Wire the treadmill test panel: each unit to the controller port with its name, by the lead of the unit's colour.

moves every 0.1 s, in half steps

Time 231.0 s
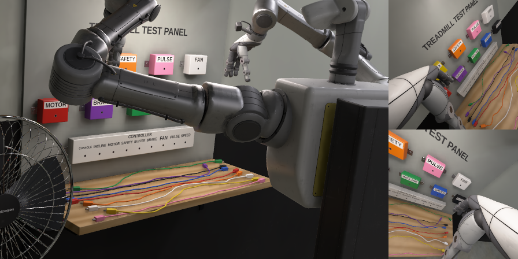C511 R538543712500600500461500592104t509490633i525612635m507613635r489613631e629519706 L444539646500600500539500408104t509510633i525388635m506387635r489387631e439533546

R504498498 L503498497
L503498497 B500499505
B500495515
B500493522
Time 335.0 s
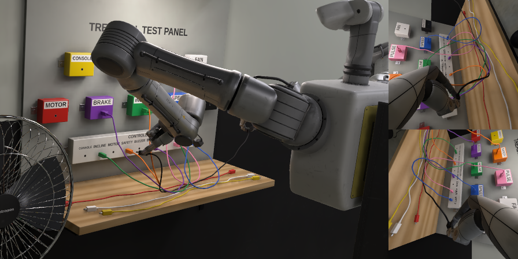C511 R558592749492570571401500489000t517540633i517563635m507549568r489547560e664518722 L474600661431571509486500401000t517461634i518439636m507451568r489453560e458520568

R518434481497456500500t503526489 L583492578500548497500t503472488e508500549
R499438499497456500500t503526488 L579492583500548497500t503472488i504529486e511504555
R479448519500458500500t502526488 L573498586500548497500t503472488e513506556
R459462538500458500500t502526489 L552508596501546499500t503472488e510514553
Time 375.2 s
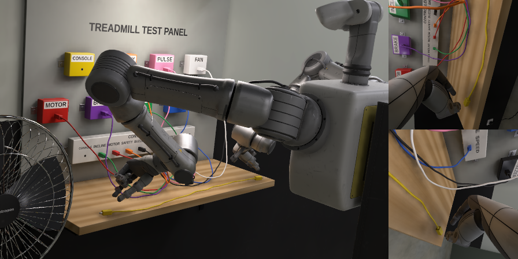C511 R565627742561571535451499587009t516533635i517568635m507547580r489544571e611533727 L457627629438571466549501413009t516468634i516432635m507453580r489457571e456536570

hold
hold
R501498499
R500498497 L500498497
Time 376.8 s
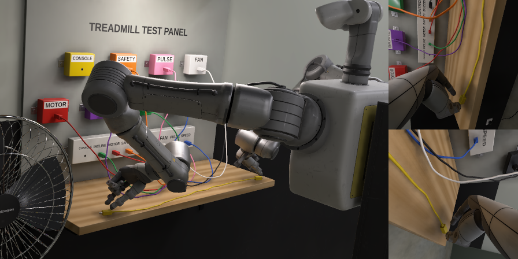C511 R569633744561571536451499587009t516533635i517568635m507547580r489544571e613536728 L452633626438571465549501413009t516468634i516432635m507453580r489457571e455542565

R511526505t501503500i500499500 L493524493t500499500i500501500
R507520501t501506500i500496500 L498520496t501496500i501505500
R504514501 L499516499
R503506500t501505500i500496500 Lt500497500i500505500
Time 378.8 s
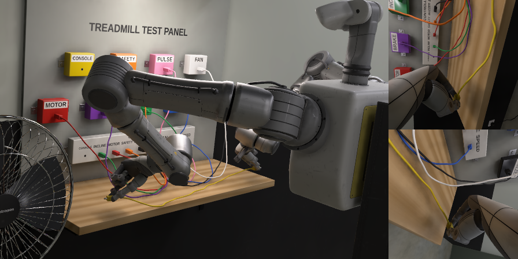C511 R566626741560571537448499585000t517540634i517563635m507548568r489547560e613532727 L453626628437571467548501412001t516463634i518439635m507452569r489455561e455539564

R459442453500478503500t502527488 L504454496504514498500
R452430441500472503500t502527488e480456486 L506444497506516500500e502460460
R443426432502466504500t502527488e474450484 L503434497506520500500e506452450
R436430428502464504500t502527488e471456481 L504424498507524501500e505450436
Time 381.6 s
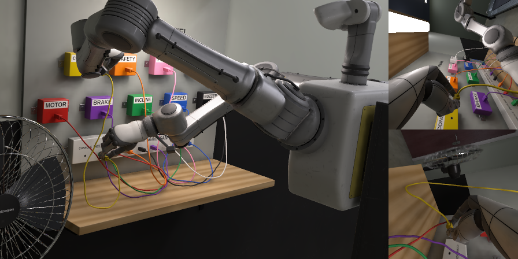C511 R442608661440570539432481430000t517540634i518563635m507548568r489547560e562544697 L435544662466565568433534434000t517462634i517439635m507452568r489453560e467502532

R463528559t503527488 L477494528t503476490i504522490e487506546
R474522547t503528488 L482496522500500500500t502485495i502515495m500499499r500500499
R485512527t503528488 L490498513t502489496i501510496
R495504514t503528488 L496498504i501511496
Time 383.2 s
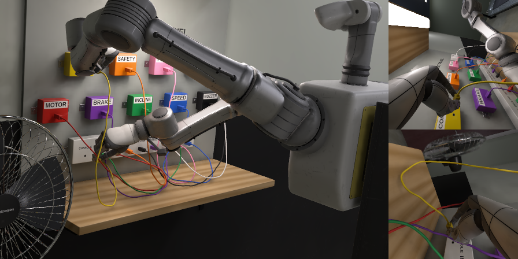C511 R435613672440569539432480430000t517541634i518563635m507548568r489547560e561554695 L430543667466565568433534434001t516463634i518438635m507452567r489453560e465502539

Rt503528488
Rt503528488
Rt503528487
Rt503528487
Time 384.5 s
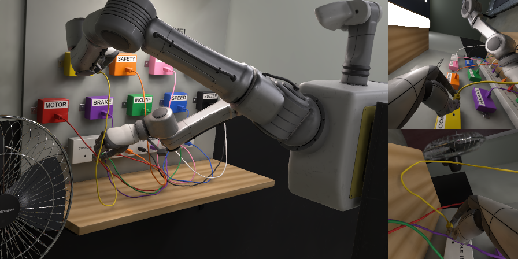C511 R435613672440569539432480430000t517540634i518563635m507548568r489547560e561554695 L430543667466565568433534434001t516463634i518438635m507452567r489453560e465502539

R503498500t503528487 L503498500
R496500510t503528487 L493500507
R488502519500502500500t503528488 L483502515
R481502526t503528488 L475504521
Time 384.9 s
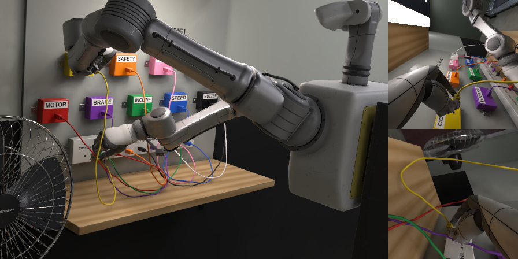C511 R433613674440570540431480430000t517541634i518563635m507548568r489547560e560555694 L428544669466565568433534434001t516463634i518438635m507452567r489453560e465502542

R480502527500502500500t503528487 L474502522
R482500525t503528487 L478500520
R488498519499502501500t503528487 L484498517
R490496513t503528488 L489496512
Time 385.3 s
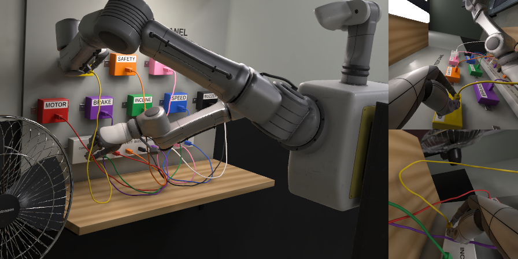C511 R428614679441570540430480431000t517541634i518563635m507548568r489547560e558558691 L422544673466565568433534434001t516463634i518438635m507452567r489453560e464503548

R492496512t503528488 L493498510
R495498509t503528487 L495498509
R496498507t503528487 L493498510
R495498509t503528487 L489500514t503487495i502513495
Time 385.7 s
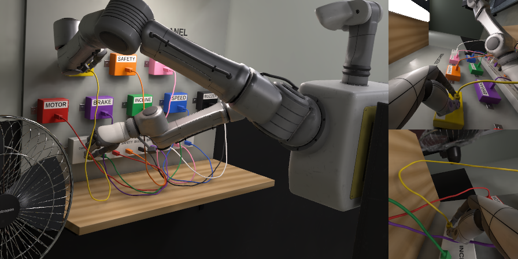C511 R427614680440570540430480431000t517541634i518563635m507548568r489547560e557560689 L421544675466565568433534434001t516462634i518438635m507452567r489453560e463504551

R493500513t503528488 L484506520t503484494i502516494
R491504516t503528488 L481506523t503481493i503518492
R486506517t503528488 L481508523t504479492i504521491
R484506520t503528488 Lt502477491i504524489
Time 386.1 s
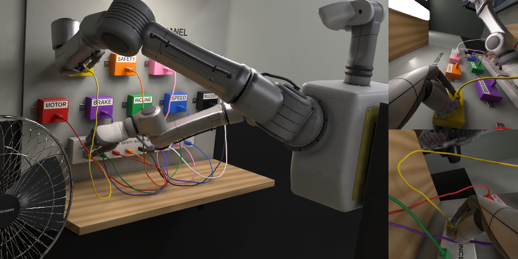C511 R425614682440570540430480431000t517540634i519563635m507548568r489547560e556562686 L419544676467565568433534434000t517462633i521439635m507452567r489453560e462506556

R482508522t503528488 L485508516t502474489i503526487
R482508522t503528488 Lt502474489
Rt503529487i503474488 Lt503474489
Rt503529487m500501499 Lt502474489
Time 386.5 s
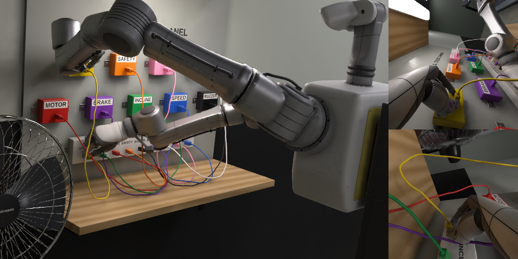C511 R425614682440570539431480431000t517539634i519561634m507548568r489547560e554564683 L419544676466565568433534434000t517462633i519439635m507452567r489453560e462506557

Rt503530487 Lt502474490
Rt504530487 Lt502474490
Rt504530487 Lt502474489
Rt504530487 Lt502474489
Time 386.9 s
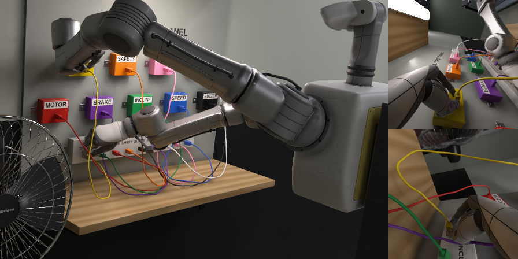C511 R425614682440570539431480431000t517539634i519561634m507549567r489547560e554564683 L419544677466565568433534434000t517462633i519439635m507452567r489453560e462506557

Rt504530487 Lt502474489
R491506519t503526489i502478490m500499501r500499501 L489506514t501487496i501514495
R497502511t500511496i500492497m499499505r500498504 L496502507t500501500i500501500
R503500506t498493500i498508501m499499509r500496508 L500500503i500499500
R507498501t498487500i497515501m500501508r500499507 L504498498
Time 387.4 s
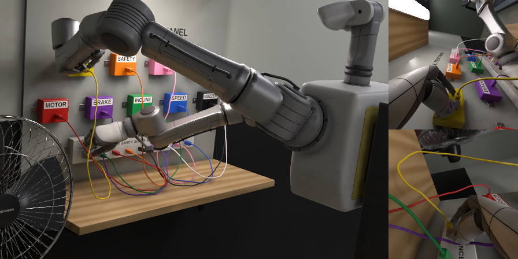C511 R425614682441570540430480431002t517538633i519564634m507548573r489544565e555562686 L419544676466565568433534434002t517462633i519437635m507452567r489453560e462505555

R510494495t497485501i497515501m500500503r500499506 L506496497t500501500i500500499e497506492
R513490495t497486501i498508501m500500502r500500504 L510494495500500500500t500503500e496508496
R515484492t498491500m500500502 L511488491t499506501i500496500m500500501
R525476485t499497500i500499500 L514480483t498511501i499490500m500501506r500502505
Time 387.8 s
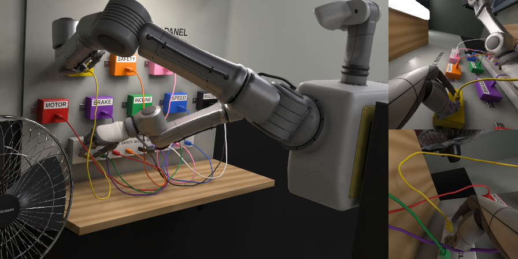C511 R426614682441570540430480432024t514523634i516578636m507548577r489544571e557560689 L419544676466566568434534434005t516465633i519436635m507452567r489453560e462505552

R537462475t500502500m500500502 L522474471t498510501i498488501
R553452465t501504500 L530472462t499506501m500500506r500501506
R565448454 L538472454m500500506r500501506
R578448444m500499501e523408528 L549476445m500500506
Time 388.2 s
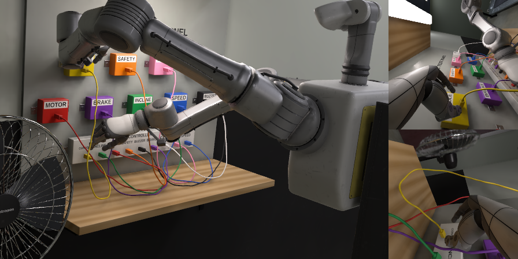C511 R434606676440569540430479431022t514524634i516577636m507548579r489544571e562546697 L423540670466565568434534434020t514475634i517424636m507452574r489455567e465502543

R585452440e526406522 L559486440i499500500m500501504r500501503
R589454441e529420519 L568494440m500500502e512508429
R596462453500500497500 L571500443m500500501
R605466476 L569502444
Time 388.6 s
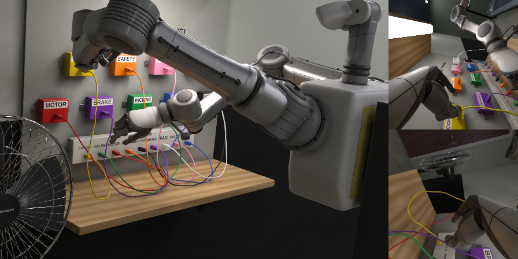C511 R451596664440569540430479431021t514525634i516577636m507547580r489544571e570528703 L436537657466565568434534433020t514475634i516423636m507453579r489456571e468503526

R609474498 L566502447
R607480518 L562500452
R594486528 L554496457e514518456
R579490533 L544494462e512520461
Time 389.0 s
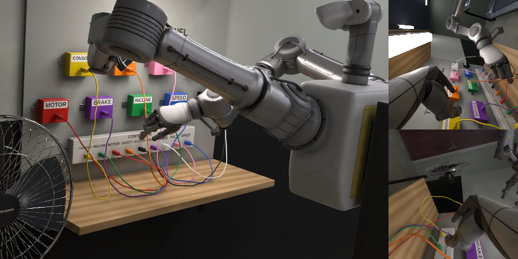C511 R473591664440569540430480431021t514525634i516577636m507547580r489544571e584521712 L448538646466565568434534433020t514475634i516423636m507453580r489456571e473506513

R565494531 L534494466e510516469
R550496525 L529492472e509510476
R536498517 L521492481e505506486
R519498509 L513494493e500502497
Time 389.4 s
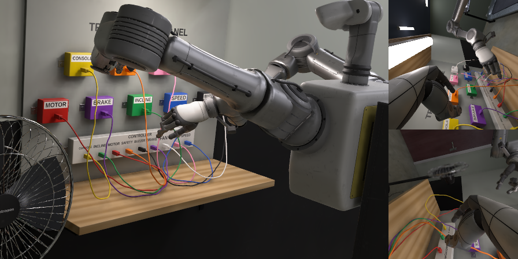C511 R486590670440570540430480431021t514525634i516577636m507547580r489544571e594519718 L455537640466565568434534434020t514475634i516423636m507453580r489456571e475509506

hold
hold
hold
hold
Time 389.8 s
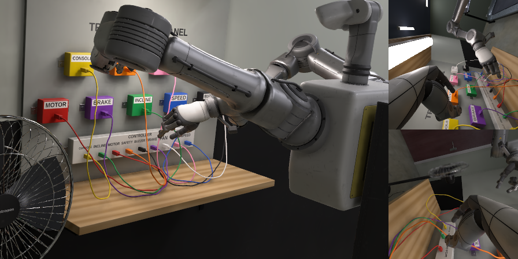C511 R487590671441570540430480431021t514525634i516577636m507547580r489544571e595519718 L456537640466565568434534434020t514475634i516423636m507453580r489456571e475509506

L504496498
L506496497
hold
hold
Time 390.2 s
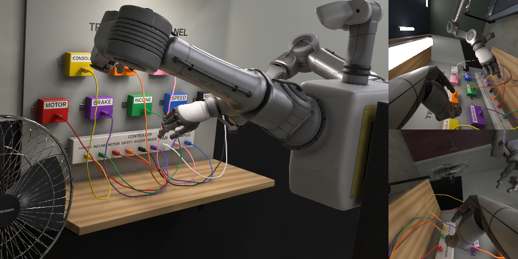C511 R487590671441570540430480431021t514525634i516577636m507547580r489544571e595519718 L456536639466565568434534434020t514475634i516423636m507453580r489456571e475509506

hold
hold
hold
hold
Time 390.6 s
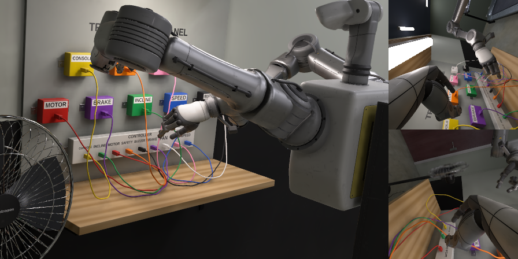C511 R487590671441570540430480431021t514525634i516577636m507547580r489544571e595519718 L456536639466565568434534434020t514475634i516423636m507453580r489456571e475509506

hold
hold
hold
hold
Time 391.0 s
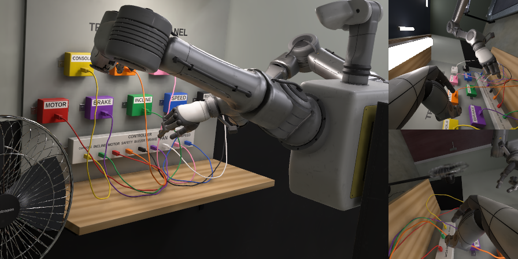C511 R487590671441570540430480431021t514525634i516577636m507547580r489544571e595519718 L456536639466565568434534434020t514475634i516423636m507453580r489456571e475509506

done
